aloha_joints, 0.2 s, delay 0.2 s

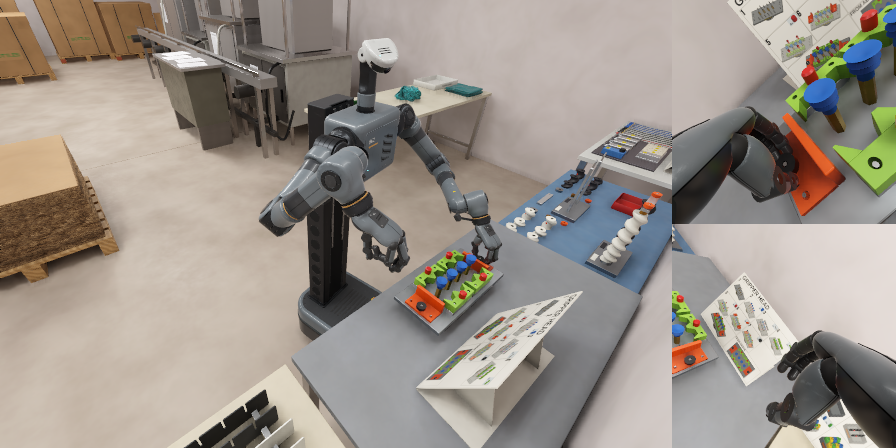R joints 3 66 40 114 79 -100 1, 451 -501 411, 1 1 -100, 99 17 1, 42, tips 17 18 123, 26 76 125, 6 76 125, -13 40 67. L joints 30 34 -49 103 21 -64 41, 582 56 85, 0 -1 -100, -94 34 0, 22, tips 16 -25 124, 25 -64 125, 6 -62 124, -13 -40 60. Torso joints 734. Base. Camera 680 -970 898, -49 63 -61, 78 63 2
[0.517, 0.588, -0.861, 1.792, 0.372, -1.123, 0.721, 0.22, 0.016, -0.025, 0.124, 0.025, -0.064, 0.125, 0.006, -0.062, 0.124, -0.013, -0.040, 0.060, 0.044, 1.147, 0.704, 1.988, 1.376, -1.741, 0.024, 0.44, 0.017, 0.018, 0.123, 0.026, 0.076, 0.125, 0.006, 0.076, 0.125, -0.013, 0.040, 0.067, 0.734, 0.000, 0.000, 0.000]

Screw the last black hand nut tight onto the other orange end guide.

[0.578, 0.677, -0.876, 1.785, 0.664, -0.978, 0.368, 0.07, 0.020, -0.056, 0.112, 0.024, -0.048, 0.119, 0.006, -0.049, 0.119, -0.013, -0.042, 0.057, 0.043, 1.147, 0.704, 1.987, 1.375, -1.741, 0.022, 0.43, 0.017, 0.018, 0.123, 0.026, 0.076, 0.125, 0.006, 0.076, 0.125, -0.013, 0.040, 0.067, 0.734, 0.000, 0.000, 0.000]
